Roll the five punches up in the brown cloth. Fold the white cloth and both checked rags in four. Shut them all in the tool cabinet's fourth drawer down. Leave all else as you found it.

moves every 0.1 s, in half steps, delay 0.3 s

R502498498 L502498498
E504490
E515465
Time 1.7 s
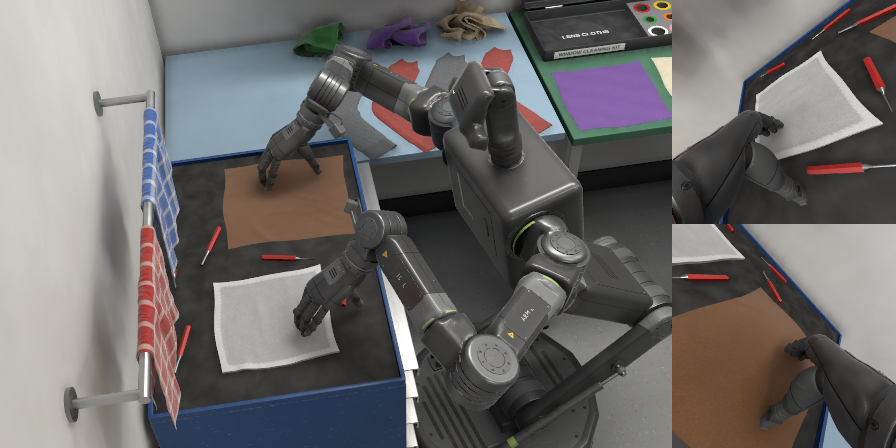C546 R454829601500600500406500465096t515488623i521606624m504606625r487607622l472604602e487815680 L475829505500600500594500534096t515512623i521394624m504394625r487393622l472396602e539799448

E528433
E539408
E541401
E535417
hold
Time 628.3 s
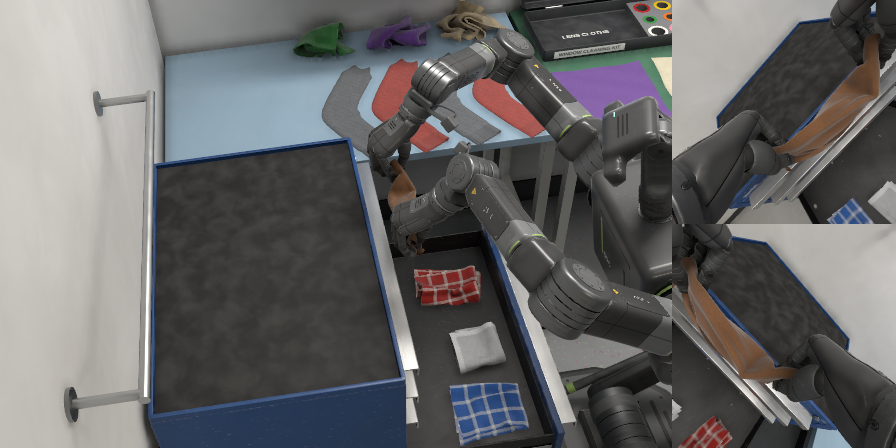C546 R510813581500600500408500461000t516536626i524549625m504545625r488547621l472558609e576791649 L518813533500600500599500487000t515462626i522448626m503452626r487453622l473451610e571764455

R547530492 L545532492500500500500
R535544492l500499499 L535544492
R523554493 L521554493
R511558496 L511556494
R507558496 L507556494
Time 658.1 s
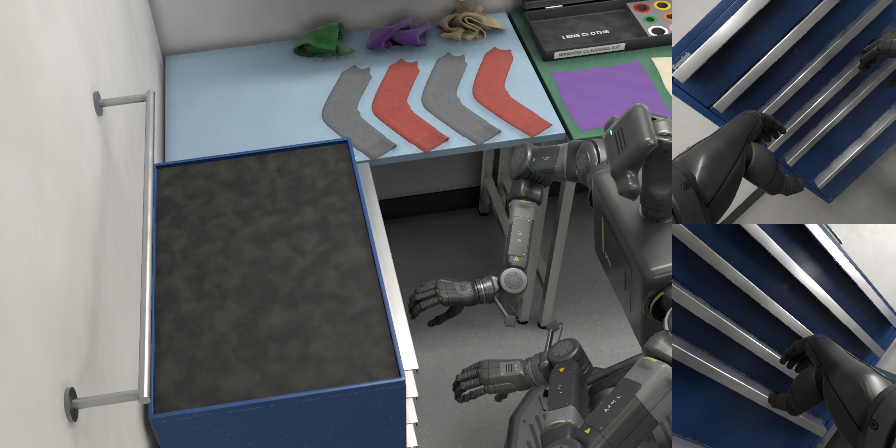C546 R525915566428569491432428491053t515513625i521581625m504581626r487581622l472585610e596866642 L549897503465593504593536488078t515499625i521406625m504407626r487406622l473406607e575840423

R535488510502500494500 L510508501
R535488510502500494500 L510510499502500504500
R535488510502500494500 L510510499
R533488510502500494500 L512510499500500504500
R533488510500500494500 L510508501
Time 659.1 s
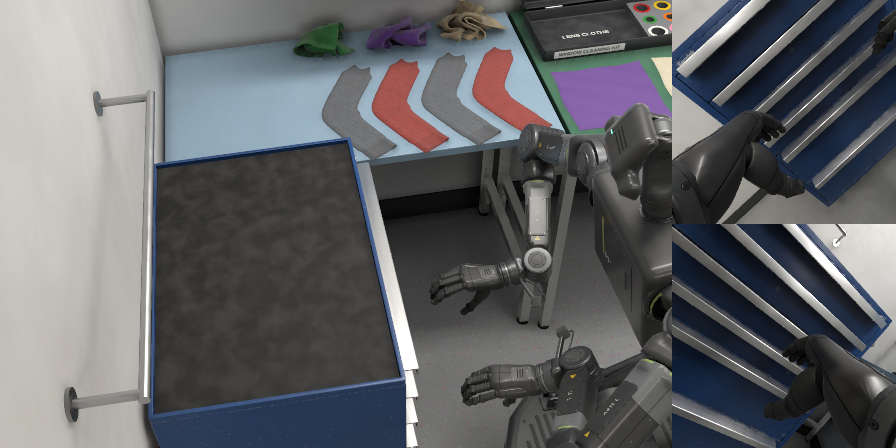C546 R542910572436577491424436490079t515500625i521594625m504594626r487595622l472594607e602858650 L554902504459591505590541488080t515501624i521406625m504406625r487405622l472404607e577847424

hold
hold
hold
hold
L502500498
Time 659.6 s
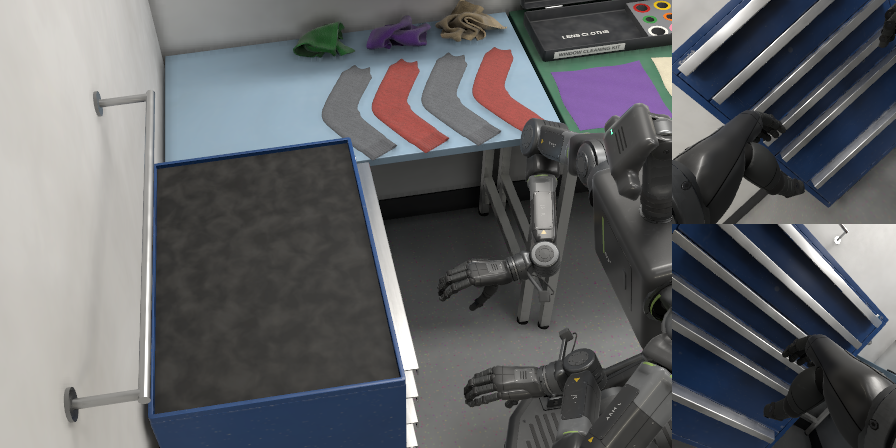C546 R546909573439578492422438490079t515500625i521594625m504594626r487595622l472594607e603855652 L555904504458591505590542488080t515501624i521406625m504406625r487405622l472404607e580851424

hold
hold
hold
hold
hold
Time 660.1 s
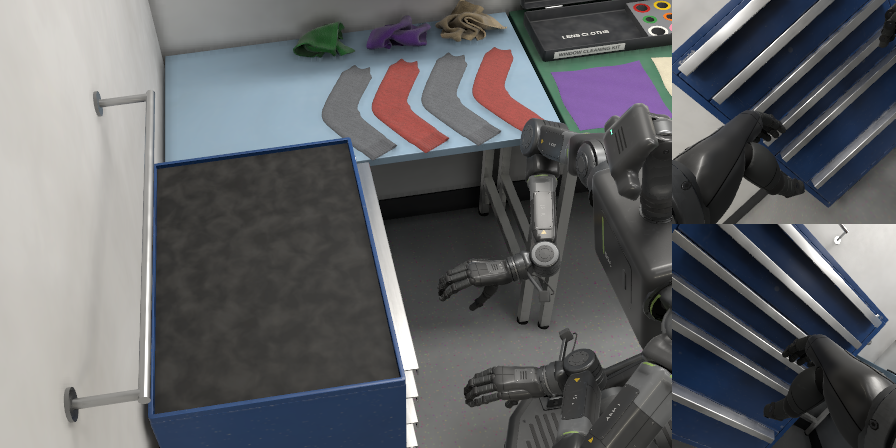C546 R546909573438578492422438490079t515500625i521594625m504594626r487595622l472594607e603855652 L555904504458591505590542488080t515501624i521406625m504406625r487405622l472404607e580851424

hold
hold
hold
hold
hold
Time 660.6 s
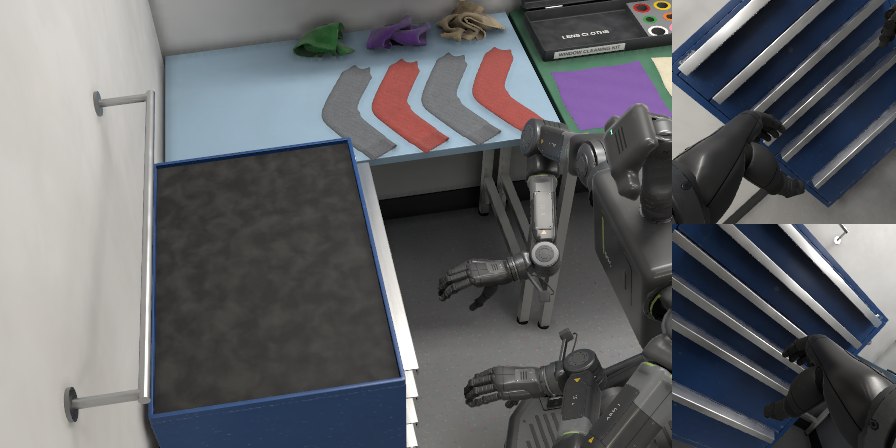C546 R546909573438578492422438490079t515500625i521594625m504594626r487595622l472594607e603855652 L555904504458591505590542488080t515501624i521406625m504406625r487405622l472404607e580851424

done
